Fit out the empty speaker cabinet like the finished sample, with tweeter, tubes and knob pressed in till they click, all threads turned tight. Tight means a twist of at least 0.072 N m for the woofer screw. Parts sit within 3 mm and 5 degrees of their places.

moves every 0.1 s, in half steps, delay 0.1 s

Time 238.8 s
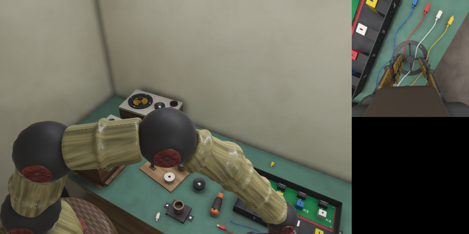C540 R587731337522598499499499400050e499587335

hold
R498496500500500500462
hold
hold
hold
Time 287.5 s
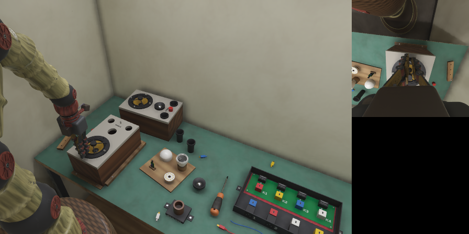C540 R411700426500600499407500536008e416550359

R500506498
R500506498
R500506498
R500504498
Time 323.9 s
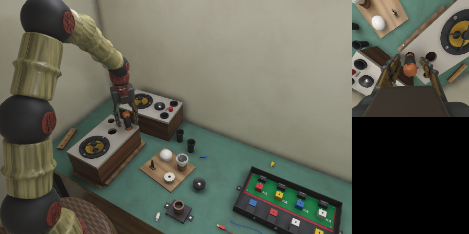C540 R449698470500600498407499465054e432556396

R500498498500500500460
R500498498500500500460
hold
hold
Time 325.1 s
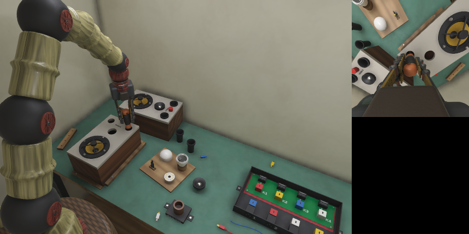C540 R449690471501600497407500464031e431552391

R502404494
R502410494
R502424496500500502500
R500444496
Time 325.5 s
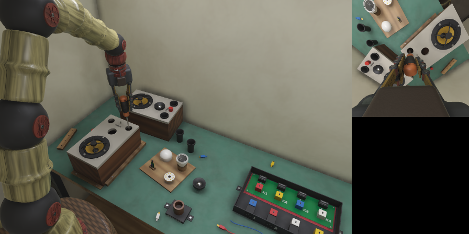C540 R450673470501600499407500465031e429547384

R500464496
R500482496
R500490496502500500500
hold
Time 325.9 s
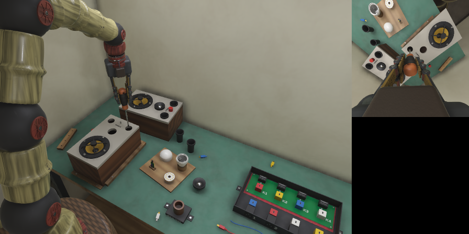C540 R450666470500600498407499465031e429545380

hold
hold
hold
R504490496500456502500
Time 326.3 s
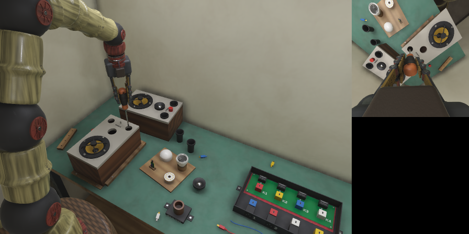C540 R450665470500600499406500465031e429545380

R506482494500410504500
R504478492500388504500
R501478488500386502500
R493480482500386500500
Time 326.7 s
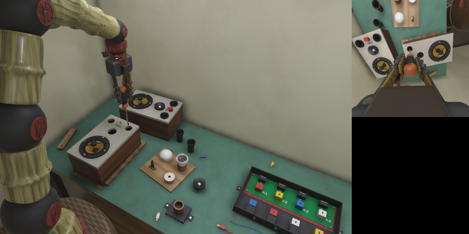C540 R450662469498600498452497412031e429544378

R489482477500384500500
R485484471500384500500
R484486465500384502500
R480492459498384502500
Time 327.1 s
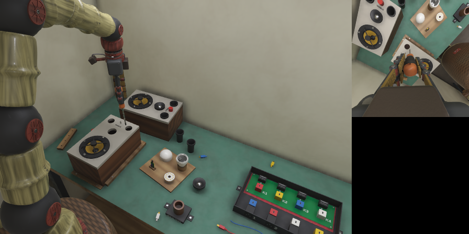C540 R448660465499600497522498403031e428543375

R478494457498384500500
R476496455500382500500
R474496453500382500500
R474496451500382500500
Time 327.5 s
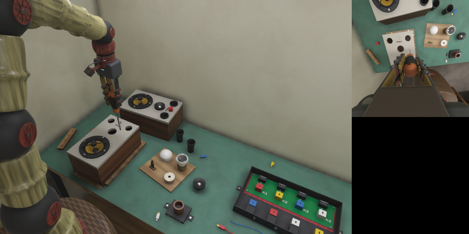C540 R443659456501600497588498452031e425540368

R474496451498382500500e487486467
R474496451498382502500e490486465
R474496451498382502500e490488463
R474498453500382502500e490490462
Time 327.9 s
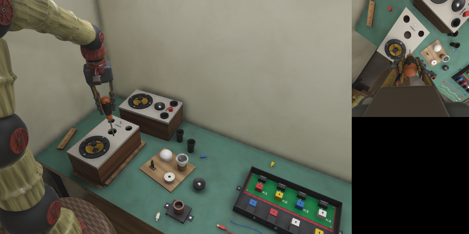C540 R437659445502600498590499543031e421537357

R476496457500382500500e492492464
R478500461500382500500e493494470
R482504465500382500500e495496474
R485506469500384502500e497496480
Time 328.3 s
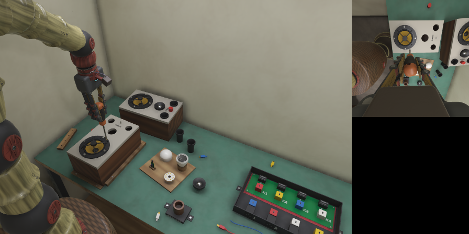C540 R432660438502600500537499593031e420535350

R487506473498384500500e499498486
R491508482500384500500e498500494
R495510486500384500500e500500502
R498508492500386500500e502500508
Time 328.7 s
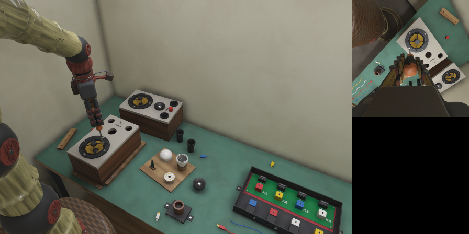C540 R430663434501600501448499585031e419535346

R500508496500394500500e502502510
R500504498500432500500e502502510
R500500496500472500500
hold
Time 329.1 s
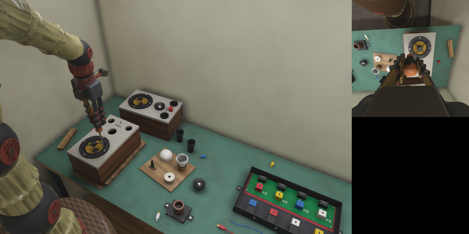C540 R430664434500600501413499549031e419535347

R500496496
hold
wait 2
R502496496
hold
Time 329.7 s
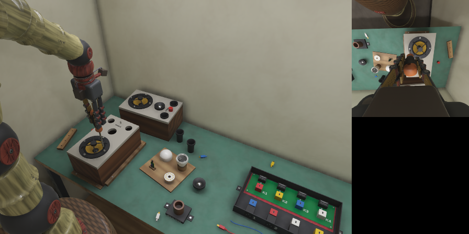C540 R430664434500600501413499549031e419535347

hold
hold
R500500496
R502504496
R502508496
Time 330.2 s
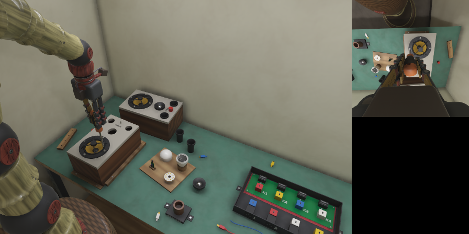C540 R430664433500600501413499549031e419535347

R500510496500508500500
R500506496500548500500
R500502496502590500500
R500502496502614500500
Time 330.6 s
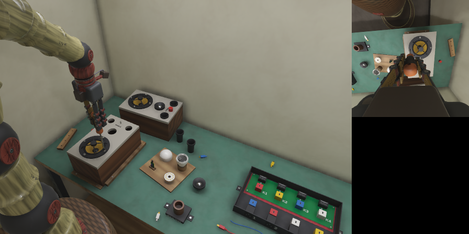C540 R430666433500600501425499566031e420535348

R500502498500620500500
R502502498500622502500
R502500498500622502500
R500500496502620500500
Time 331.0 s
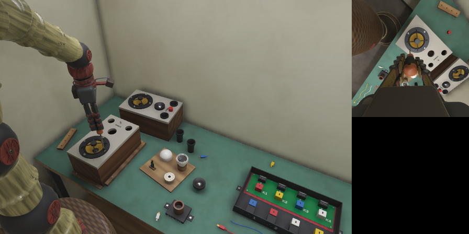C540 R430666433501600500501500600031e419535349

R500500496502620500500
R500500496502620500500
R500500498500622500500
R500500498500622500500
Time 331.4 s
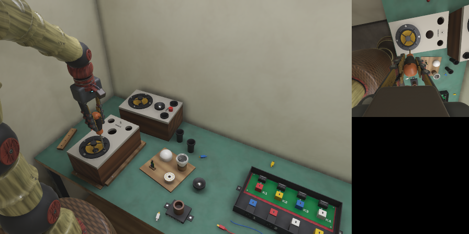C540 R430666433502600499568499573031e419536349

R500500498502620500500
R500500496502620500500
R500500496502620500500
R500500496502620500500
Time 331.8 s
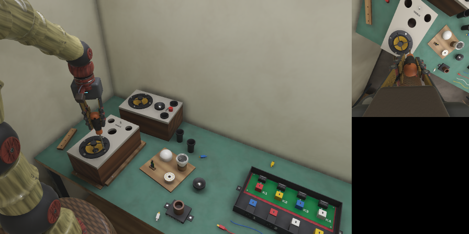C540 R430666433501600497599498485031e420536350

R500500496502620500500
R500500496500622500500
R500500498500622500500
R500500496500622500500
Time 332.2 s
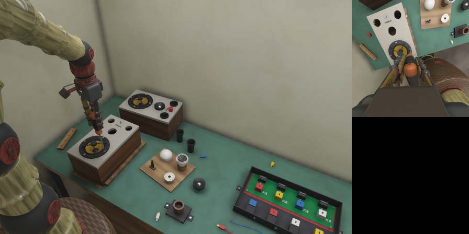C540 R430666433499600497553497415031e420536351

R500500496502620500500
R500500496502620500500
R500500496500620500500
R500500498500620500500
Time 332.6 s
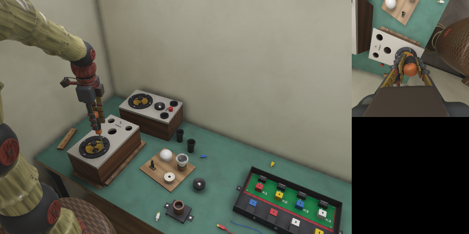C540 R430666433498600498481497402031e420536350

R500500498500622500500
R500500496500622500500
R500498496500612500500
R500494496500572500500
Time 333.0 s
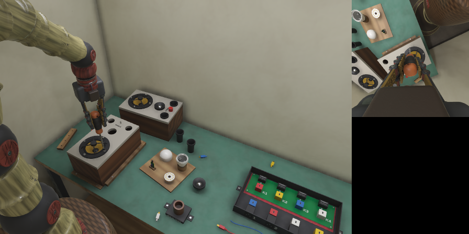C540 R430666433498600499413498451031e420536349

R500488496500522500500
R500486496500458500500
R500490496500408500500
R500496498500384500500
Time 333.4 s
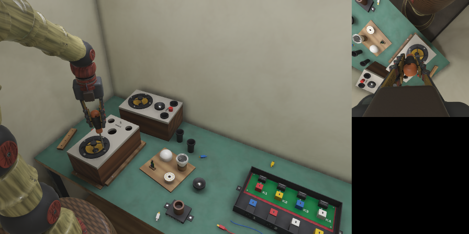C540 R430665433498600500408498460031e420536348

R500498498500382500500
R500496496500382500500
R500496496500382500500
R500496496500380500500
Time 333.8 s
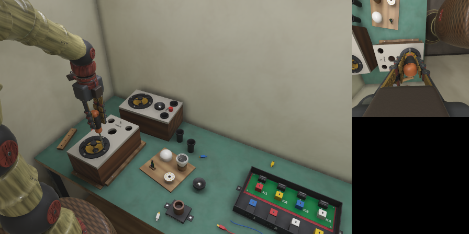C540 R430665433498600498469497405031e420536349

R500496496500380500500
R502496498500380500500
R502496498500380500500
R500496496500380500500
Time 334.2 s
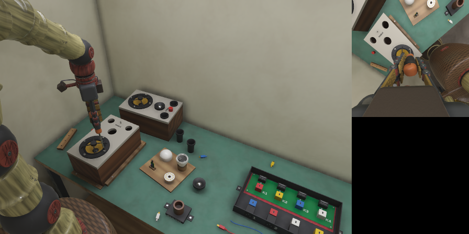C540 R430665433500600497552497415031e420536349

R500496496500382500500
R500496496500382500500
R502496498500380500500
R502496498500380500500
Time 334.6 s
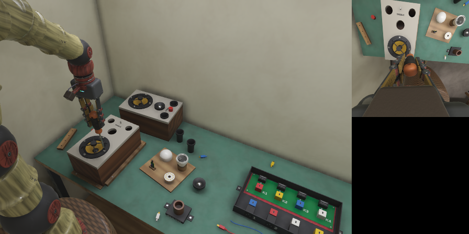C540 R430665433502600497596498472031e419536349

R500498498500380500500
R500498496500380500500
R500496496500380500500
R500496496500380500500
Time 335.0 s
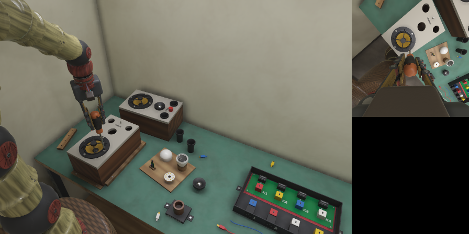C540 R430665433503600499577499564031e419536347

R500496496500380500500
R500496498500380500500
R500498498500388500500
R500504498500428500500
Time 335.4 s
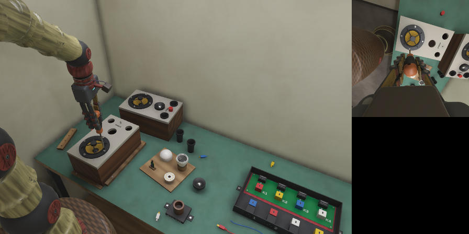C540 R430665433502600501503499600031e419536347

R500508496
R500506496500496500500
hold
hold
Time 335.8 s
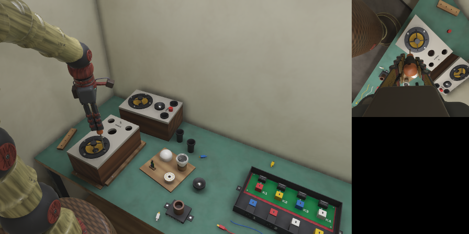C540 R430666433501600500481500598031e419536348

R502500496502548500500
R502500496502596500500
R502500496502620500500
R500500498500620500500
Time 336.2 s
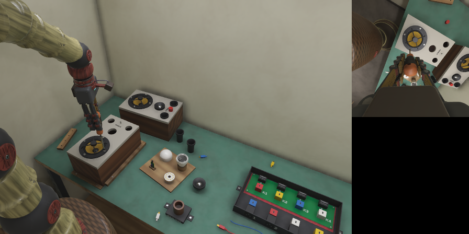C540 R430666433502600500523499597031e419537348

R500502498500622500500
R500502496500622500500
R500502496502622500500
R500502496502622500500
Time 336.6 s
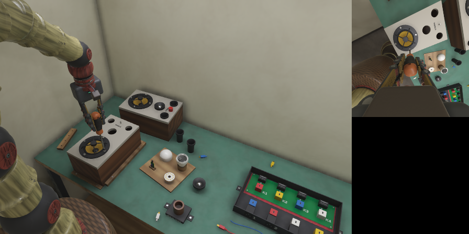C540 R430666433502600498583499556031e419537349

R500502496502622500500
R500502496502622500500
R500502496502622500500
R502502496500622500500
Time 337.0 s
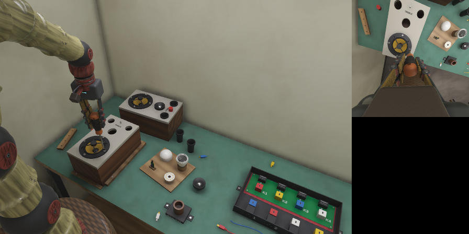C540 R430666433501600497593498463031e420537350

R502502496500622500500
R500502496500622500500
R500502496502622498500
R500502496502620498500
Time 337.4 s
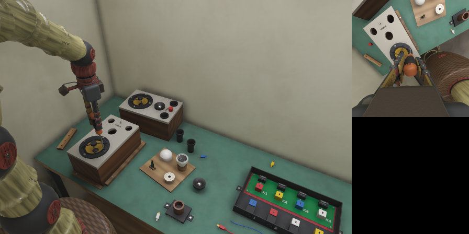C540 R430666433499600496543497410031e420537350

R500502496500620500500
R500502496500622500500
R500502496500622500500
R500502496500622500500
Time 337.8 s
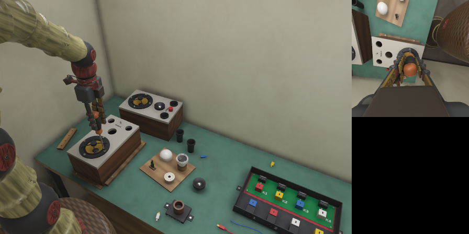C540 R430666433497600498451497413031e420537349

R500502496500622500500
R500500496500614500500
R500494496500574500500
R500488496500524500500
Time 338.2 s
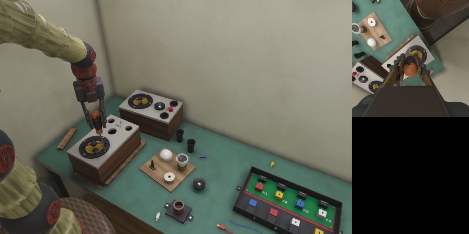C540 R430666433498600500403498475031e420537348

R500488496500460500500
R500490496500410500500
R500496496500386500500
R500496498500380500500
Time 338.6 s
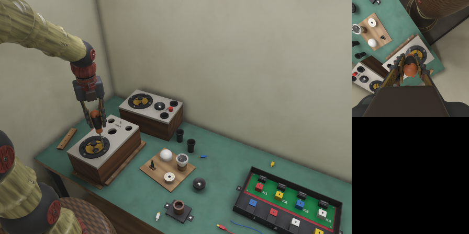C540 R430665433498600499413498451031e420537347

R500496498500380500500
R500496498502380500500
R500496496502380500500
R500496496500380500500
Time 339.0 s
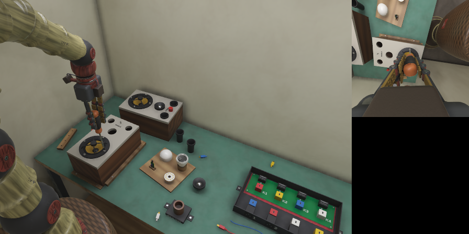C540 R430665433498600498480497402031e420537348

R500496496500382500500
R502498496500382500500
R502498496500380500500
R500496496500380500500
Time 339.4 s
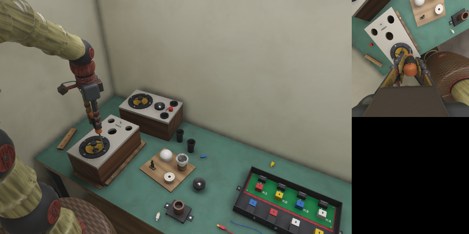C540 R430665433500600497569498427031e420537348

R500496498500380500500
R500496496500380500500
R500496496500380500500
R500496496500380500500
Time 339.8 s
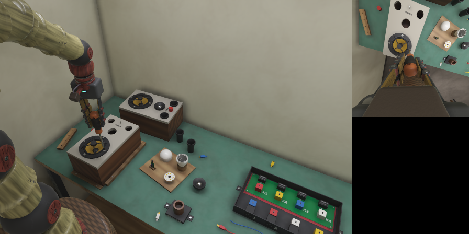C540 R430665433501600497600499505031e419537348

R502496498500380500500
R502498498500382500500
R500498498502382500500e500496502
R500496498502380500500
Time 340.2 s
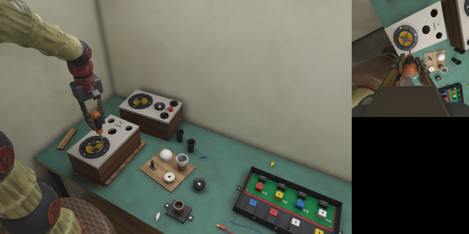C540 R430665433502600499562500578031e419537347

R500494496500380500500
R500498496500388500500
R500504498500428500500
R500508498502478500500
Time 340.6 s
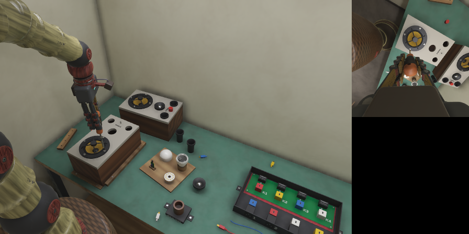C540 R430665433501600501486500599031e419537347

R500506496500542500500
R500500496500592500500
R500500496500616500500
R502500496500620500500
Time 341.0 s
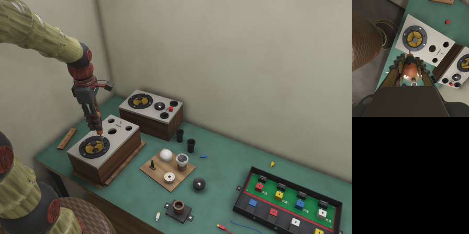C540 R430666433502600500523500597031e419537348

R502500496500622500500
R500502496500622500500
R500500496500622500500
R500500496502622500500
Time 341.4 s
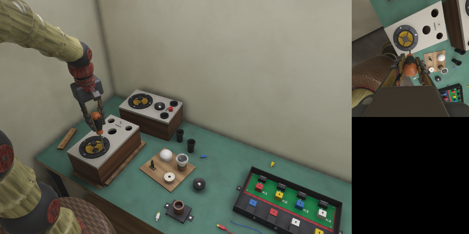C540 R430667433502600498588499547031e419537349

R500500496502622500500
R500502496500622500500
R500500496500622500500
R500500496500622500500
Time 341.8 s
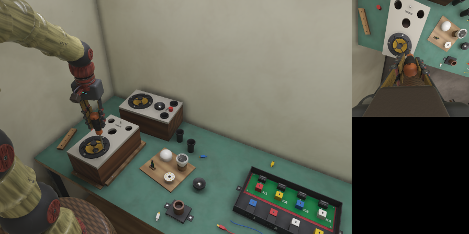C540 R430667433501600497593498464031e420537350

R500500496502622500500
R500500496502622500500
R500500496500622500500
R500500496500622500500
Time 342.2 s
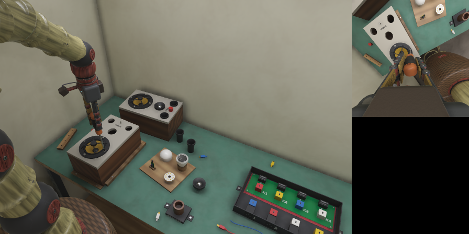C540 R430667433499600497543498410031e420537350

R500500496500622500500
R500500496500622500500
R500500496500622500500
R500500496500622498500
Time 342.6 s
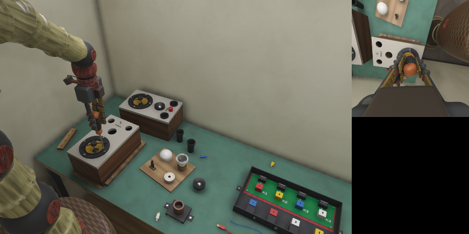C540 R430667433497600498451497413031e420537349

R500500496500622498500
R500500496500614500500
R500500496500574500500
R500500496500530500500
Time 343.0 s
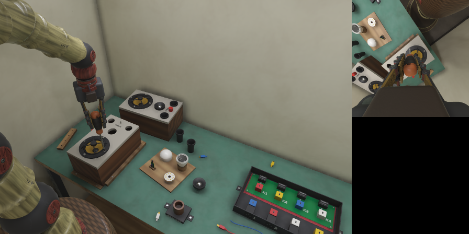C540 R430667433498600500403498475031e420537348

hold
hold
R500494496
R500488496502494498500
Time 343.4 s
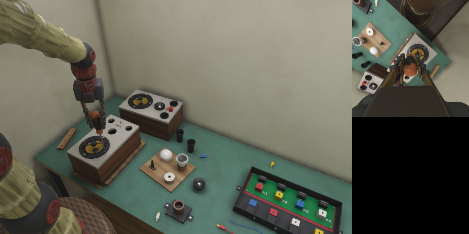C540 R430667433498600500402498481031e420537348

R500488496502452498500
R500492496500406500500
R500496498500380500500
R500496498500376500500
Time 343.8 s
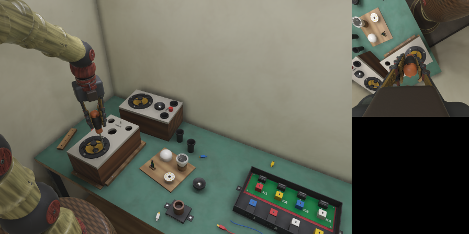C540 R430665433498600500427498432031e420537347

R500496496500374500500
R500496494500374500500
R500496496500374500500
R500496498500376500500
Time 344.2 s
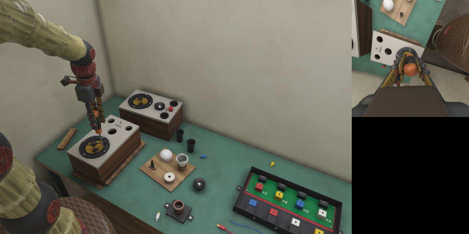C540 R430665433498600498508498400031e420537348

R500496498500376500500
R500498496500374500500
R502498496500374500500
R502496496500374500500
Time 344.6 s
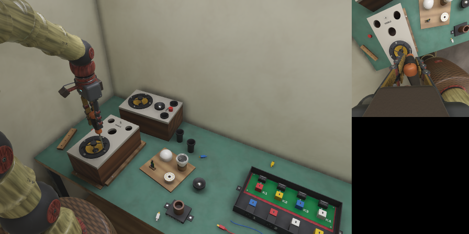C540 R430666433500600497576498435031e420537349

R500496498500374500500
R500496498500384500500
R500502496500426500500
R502508496500478500500
